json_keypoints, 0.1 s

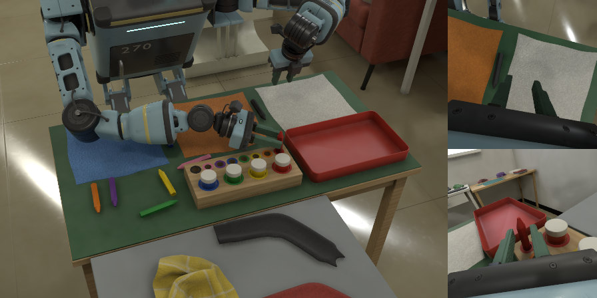R 601 204 842, 48 85 -22, 87 -49 0, 28. L 387 316 870, -34 0 -94, 0 100 -1, 37. Base. Camera 1518 -304 1731, -70 27 -67, 35 94 1
{"right": {"points": [543.3, 102.1, 867.9, 580.0, 215.9, 841.9, 621.9, 192.3, 842.0]}, "left": {"points": [428.3, 316.9, 982.7, 387.1, 344.8, 869.9, 386.8, 288.1, 870.2]}, "base": [0.0, 0.0, 0.000]}

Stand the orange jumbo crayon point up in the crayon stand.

{"right": {"points": [533.2, 83.4, 879.9, 569.9, 197.2, 853.9, 611.8, 173.6, 854.0]}, "base": [-0.1, -0.1, 0.000]}
